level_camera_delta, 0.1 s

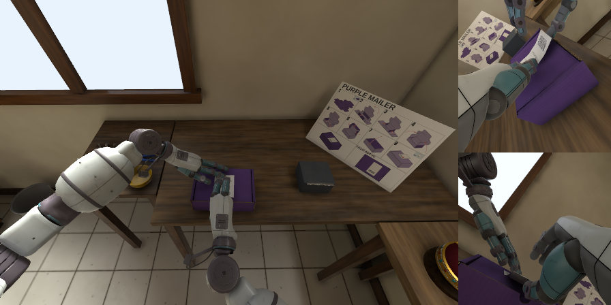R -23 608 354, 6 53 85, 3 -85 53, 43, tips 21 26 153, 30 90 155, 6 90 155. L -141 674 474, 6 98 21, -100 5 4, 35, tips 72 -128 92, 37 -177 120, 5 -189 126. Base. Head 0 49. Camera 728, 0 75 66, 100 0 0

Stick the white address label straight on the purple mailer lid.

R500502506500500500501t500500500i500500500m500500500 L498506501500498506485t500500500i500505505m499505506 B500500500
